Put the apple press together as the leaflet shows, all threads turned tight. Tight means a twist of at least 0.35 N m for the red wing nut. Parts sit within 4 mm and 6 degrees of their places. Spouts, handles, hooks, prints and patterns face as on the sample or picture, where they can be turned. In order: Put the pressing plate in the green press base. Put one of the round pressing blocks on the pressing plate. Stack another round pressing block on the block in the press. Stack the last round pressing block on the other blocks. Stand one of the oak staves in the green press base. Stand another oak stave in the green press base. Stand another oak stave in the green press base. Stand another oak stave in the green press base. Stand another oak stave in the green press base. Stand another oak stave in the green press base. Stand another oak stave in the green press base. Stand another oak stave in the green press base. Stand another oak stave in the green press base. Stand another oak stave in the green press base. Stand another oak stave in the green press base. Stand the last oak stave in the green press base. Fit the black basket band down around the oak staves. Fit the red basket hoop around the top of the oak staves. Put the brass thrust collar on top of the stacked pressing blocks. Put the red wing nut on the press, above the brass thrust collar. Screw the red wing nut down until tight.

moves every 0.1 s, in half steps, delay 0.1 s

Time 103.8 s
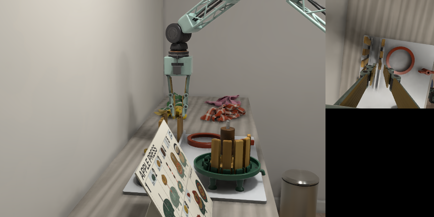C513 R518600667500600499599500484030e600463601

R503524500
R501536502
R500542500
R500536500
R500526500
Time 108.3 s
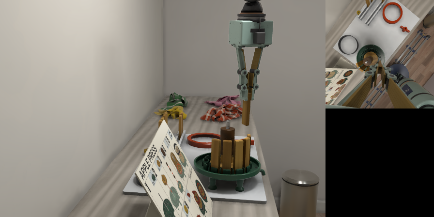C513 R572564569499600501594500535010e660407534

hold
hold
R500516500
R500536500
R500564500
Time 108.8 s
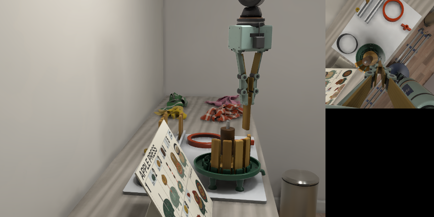C513 R572568569500600500594500535010e657408536

R500582500
R500590500
R500584500
R502564499
R500546500
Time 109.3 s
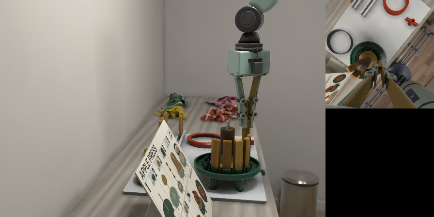C513 R572588569501600500594499535010e643413541

R500534500
R500530500
R500524500
R500518500
R500512500
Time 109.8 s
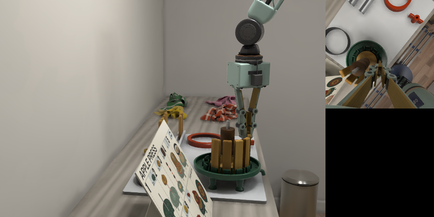C513 R572596569500600500594500535010e636416544

R500510500
hold
hold
R500504500501500502512
hold
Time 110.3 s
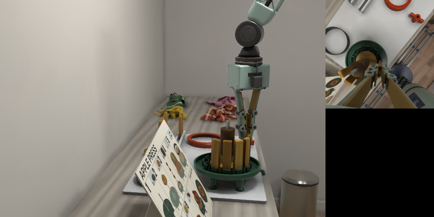C513 R572598569500600500594500535010e635416544

hold
hold
hold
hold
hold
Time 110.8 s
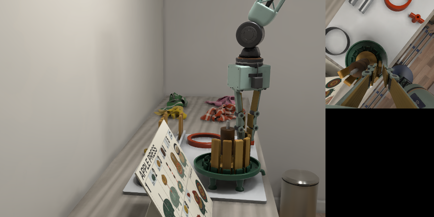C513 R572598569500600500594500535022e635416544

hold
hold
hold
hold
hold
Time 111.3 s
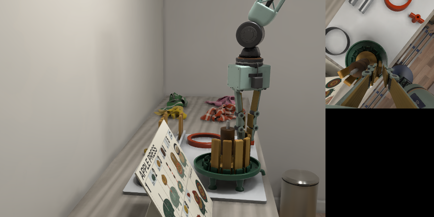C513 R572598569500600500594500535022e635416544

hold
R500482500
R500462500
R498436501
R492426509499500498508
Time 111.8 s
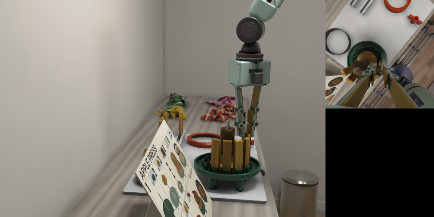C513 R572593569499600501594500535022e638415543

R473430531499502498500
R455442555499506498500
R434464577499510498500
R425476588500514500500
R420490594502516499500
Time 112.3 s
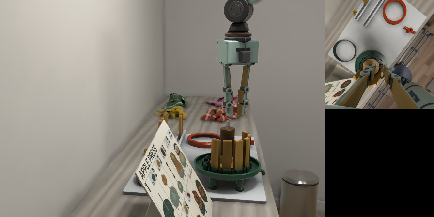C513 R562578581500600499595500530030e643413544

R422496593503518500500
R421502596504518502500
R421504596503518503500
R420508594503518503500
R419514596504518502500
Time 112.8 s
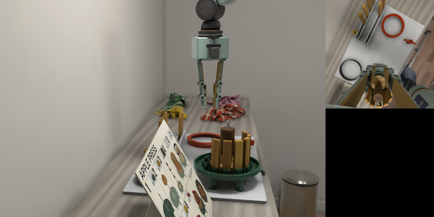C513 R542577604501600499599499515030e627423558

R422516593504516502500
R422518593504516505500
R423522595504518505500
R423526595504518505500
R422530593504518502500
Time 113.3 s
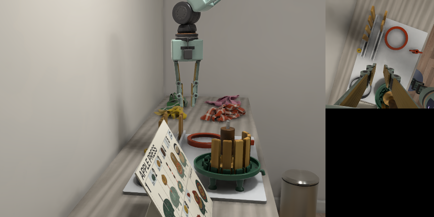C513 R523581628501600499600499500030e611438573

R423532592505518503500
R422538590504516505500
R425544588504516505500
R433554581504512505500
R444562566504508505500
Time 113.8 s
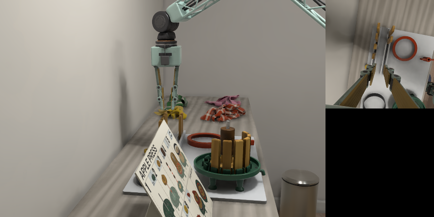C513 R504589650502600499599498486030e595459589

R467558541
R483546520
R495524504
R497510500
hold
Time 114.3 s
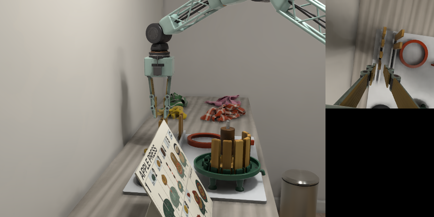C513 R498600658501600500599499483030e588472596

hold
R500512500
R500524500
R500538500
R500542500
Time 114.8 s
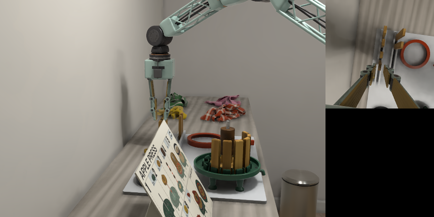C513 R497603658500600500599500483030e587472596

R500536500
R500526500
R500512500
hold
hold
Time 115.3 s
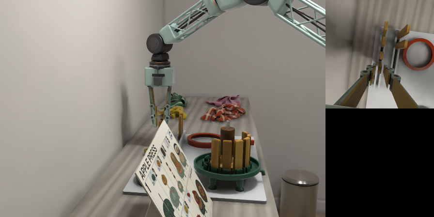C513 R497610658500600500599500483030e586475597

hold
R500500500500500500470
hold
hold
hold
hold
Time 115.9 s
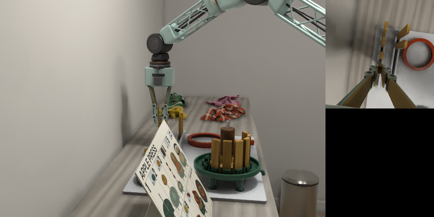C513 R498610658500600500599500483011e586475597

hold
hold
R500494500
R500486500
R500468500
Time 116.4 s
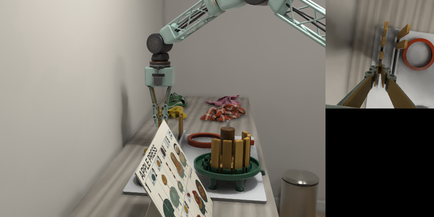C513 R498610658500600500599500483010e586475597

R502450499
R505428485
R512418468499498498500
R523418444499494498500
R530426427499488498500
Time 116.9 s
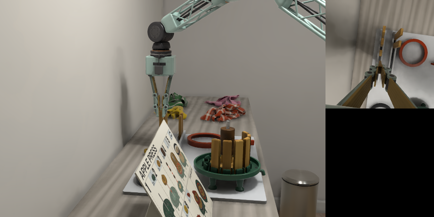C513 R499596655499600500599501484010e590467593

R535434415499486498500
R536440409497484497500
R537448405497484497500
R539452404497484497500
R540454402497484497500
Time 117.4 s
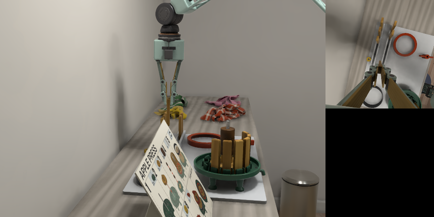C513 R507579634498600501600502496010e601447577

R540456402496484495500
R541460400496484495500
R541462400496484495500
R542464398497484497500
R541466400497484497500
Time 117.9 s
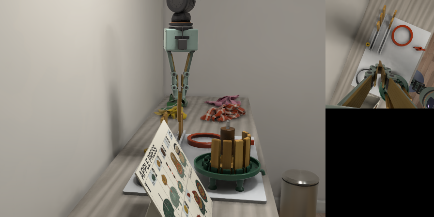C513 R517569608499600502599501510010e614431561

R542470398497482497500
R541474397496482495500
R542476396496484495500
R541480397495484497500
R542486396496484498500
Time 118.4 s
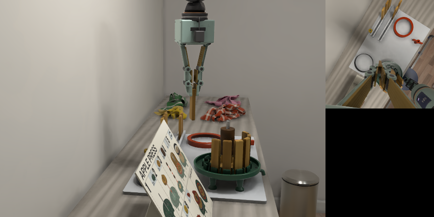C513 R528561582499600502597500525010e627420545

R541494397496486498500
R536510409497490497500
R530524427
R516534457
R506534482
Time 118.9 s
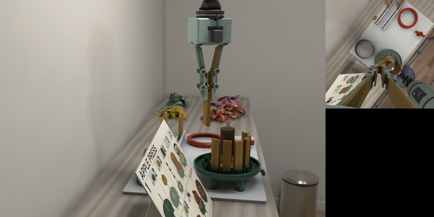C513 R537561559499600502594500535010e636415534

R500524497
hold
hold
hold
R500516500500498500500
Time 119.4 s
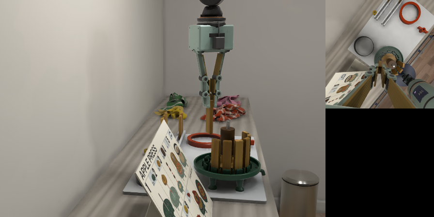C513 R538566556500600500594500535010e634415534

R498536501
R497564500
R499582498
R500590500
R501586502
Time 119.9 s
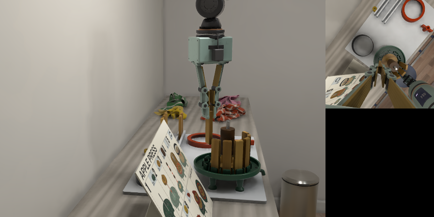C513 R538577556501600500594499535010e627419536

R500566500
R502548499
R502532499
R500528500
R500524500
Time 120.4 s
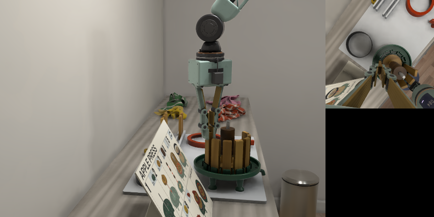C513 R538593556500600500594500535010e618424538

R500520500
R500514500
R500508500
R500504500
hold
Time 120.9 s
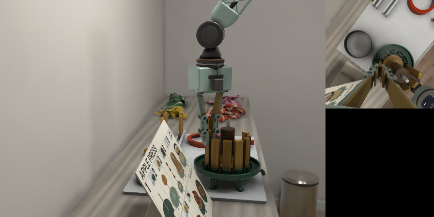C513 R538598556500600500594500535010e615425539

hold
R500504500500500500512
hold
hold
hold
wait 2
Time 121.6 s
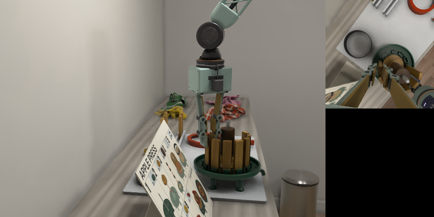C513 R538598556500600500594500535022e615426539

hold
hold
hold
hold
hold
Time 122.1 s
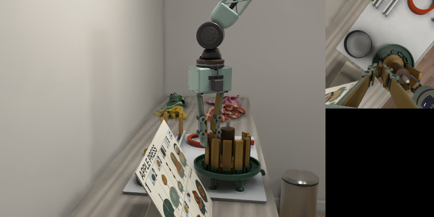C513 R538598556500600500594500535022e615426539

hold
hold
hold
R500484500
R500466500
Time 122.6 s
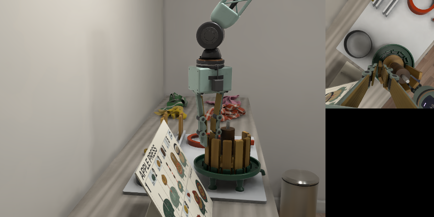C513 R538598556500600500594500535022e615426539

R498440501
R498430507500500500508
R490432532500502500500
R480442559500504500500
R471460586499508498500
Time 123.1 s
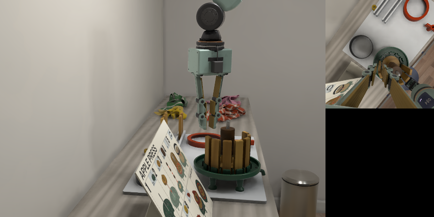C513 R537582560499600501594501535025e624421538

R467474599499512498500
R464486609502516499500
R461494612502516499500
R461498612503516500500
R463504613503516500500
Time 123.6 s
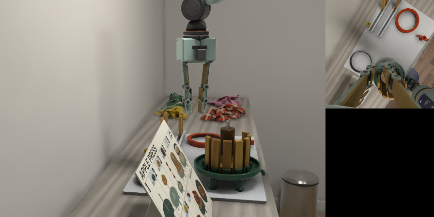C513 R528577586501600499597500524030e620425549

R464506612504516502500
R463510613504516502500
R463512611504516502500
R463514611504516502500
R463518611504516502500
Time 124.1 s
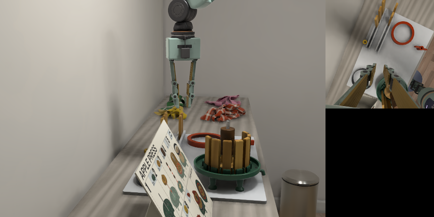C513 R519578614501600499600499510030e610435565

R464520612504516502500
R463524611503516503500
R464524609503516503500
R463528611504516502500
R463534611504516502500
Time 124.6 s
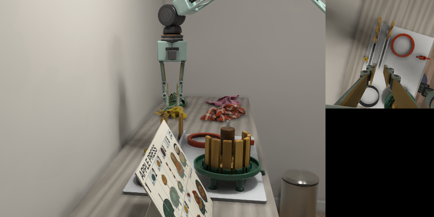C513 R510583641501600499600499496030e601449582

R465540606504516502500
R466544602504514502500
R467552591503510503500
R474558575503506503500
R485554547
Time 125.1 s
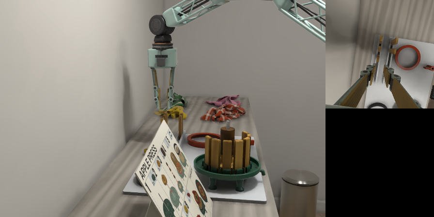C513 R501593666501600498599498485030e591471599

R493544519505502503500
R498526504
R501508502
hold
hold
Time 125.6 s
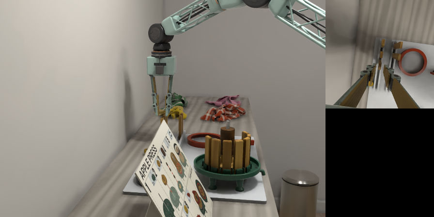C513 R500600670500600500599500483030e588477603

R500512500
R500526500
R501538502
R500540500
R500536500
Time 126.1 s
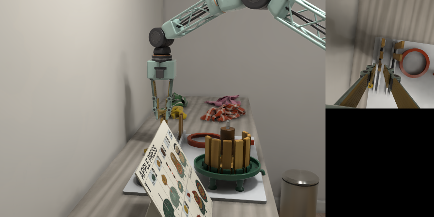C513 R500605670500600500599500483030e588478603

R500526500
R500514500
R500504500
hold
hold
R500500500500500500470
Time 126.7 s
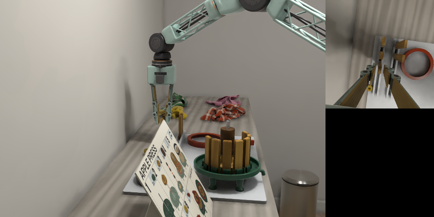C513 R500610670500600500599500483030e587480604

hold
hold
hold
hold
hold
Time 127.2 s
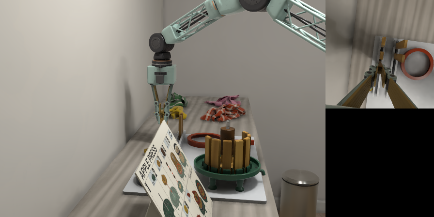C513 R500610670500600500599500483011e587480604

hold
hold
hold
R500494500
R500486500
R500464500
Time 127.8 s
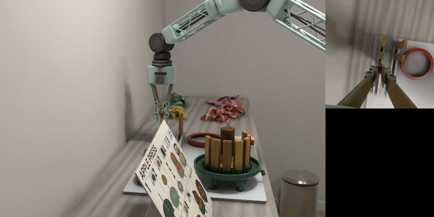C513 R500610670500600500599500483010e587480604

R503446497
R513426484500498500500
R522416468500494500500
R538416446499484498500
R548426430499478498500
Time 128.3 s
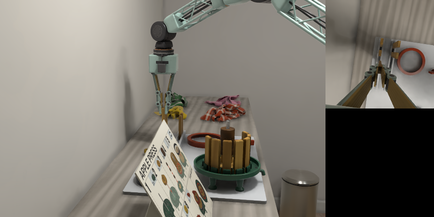C513 R502596667499600501599501485010e592471600

R556436418497472497500
R559440412497468497500
R562448413496468495500
R562452413496468495500
R564456411496468495500
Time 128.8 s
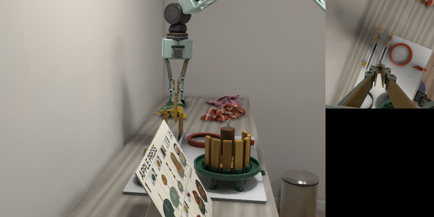C513 R516579647498600502600502509010e606446584

R564456409496468495500
R565460407496468495500
R564462409496468495500
R566466407496466495500
R565468407497466497500
